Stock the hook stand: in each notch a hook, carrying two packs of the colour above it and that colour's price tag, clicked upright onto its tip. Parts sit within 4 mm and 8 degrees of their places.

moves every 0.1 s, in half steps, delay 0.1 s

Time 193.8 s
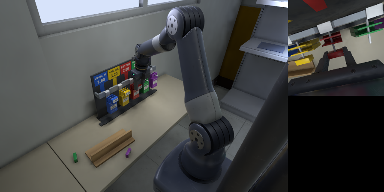C536 R495643461491599507567501574039e533536395

R490500510
R491500508
hold
hold
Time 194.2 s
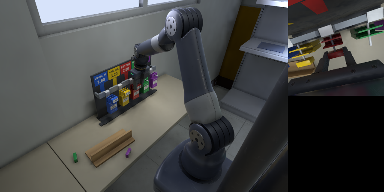C536 R494643461492599506567501574039e532537397

R497498503
R500498500
R503498497
R504498495502500501500
hold
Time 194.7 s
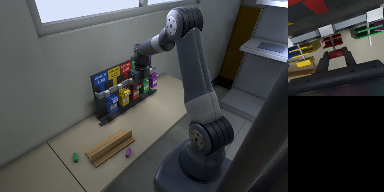C536 R494643461491599508567500574039e533536396

hold
hold
R503500497500500500517
hold
hold
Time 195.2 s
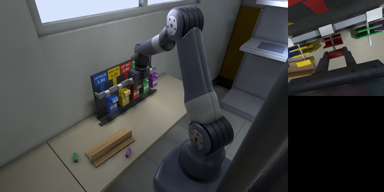C536 R494643461491599508567500574042e533536395

hold
R508496494
R517490485
R521486465500496500500
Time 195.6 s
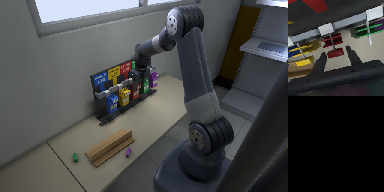C536 R495642461491599508567500574056e533535395

R517486441498490499500
R496492417497482497500
R464502399496472499500
R441510392496464499500
